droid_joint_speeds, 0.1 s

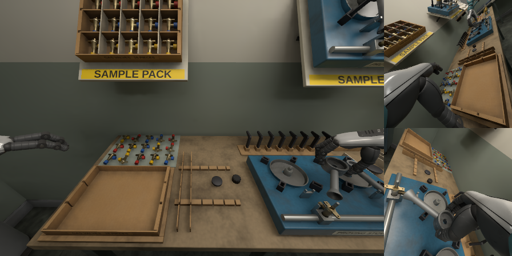R joints 103 88 -76 98 115 -73 -39, 477 -432 136, 0 0 -100, 66 75 0, 44, tips 15 15 124, 21 74 125, 4 74 125. L joints 123 105 -88 117 124 -66 -35, 410 384 186, 18 -19 -96, -65 72 -26, 96, tips 16 36 106, 21 -130 107, 4 -130 108. Torso joints 186. Base. Head 0 33. Camera 212 0 439, 84 0 -54, 0 -100 0

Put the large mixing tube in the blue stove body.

[-0.05, -0.49, 0.07, -0.29, 0.27, -0.38, -0.72, 0.69, 0.000, 0.000, 0.000, 0.000, 0.000, 0.000, 0.000, 0.000, 0.000, 0.00, 0.00, 0.00, 0.00, 0.00, 0.00, 0.01, 0.00, 0.000, 0.000, 0.000, 0.000, 0.000, 0.000, 0.000, 0.000, 0.000, 0.000, 0.000, 0.000, 0.00, 0.00, 0.00]
